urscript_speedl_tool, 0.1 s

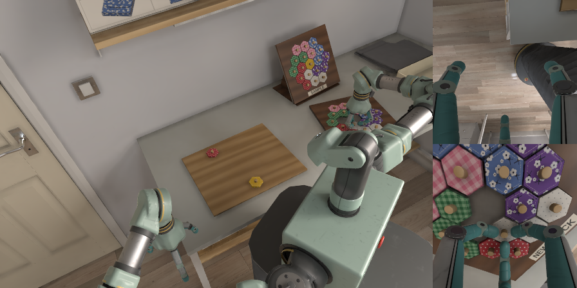R 481 960 1017, 0 100 0, 18 0 -98, 23, tips 0 -20 132, 17 10 133, -17 10 133. L -228 822 410, 0 100 0, 62 0 79, 142, tips 0 82 147, 71 -41 147, -71 -41 147. Base. Camera 1781, -10 70 71, 99 14 0

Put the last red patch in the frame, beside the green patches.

speedl(in_tool([-0.075, -0.001, -0.089, 0.00, 0.00, 0.00]), a=5) # right
rq_move(214) # right
set_thumb([0.000, 0.000, 0.000]) # right
set_index([0.000, 0.000, 0.000]) # right
set_middle([0.000, 0.000, 0.000]) # right
speedl(in_tool([0.000, 0.000, 0.000, 0.00, 0.00, 0.00]), a=5) # left
rq_move(0) # left
set_thumb([0.000, 0.000, 0.000]) # left
set_index([0.000, 0.000, 0.000]) # left
set_middle([0.000, 0.000, 0.000]) # left
set_base([0.000, 0.000, 0.00])
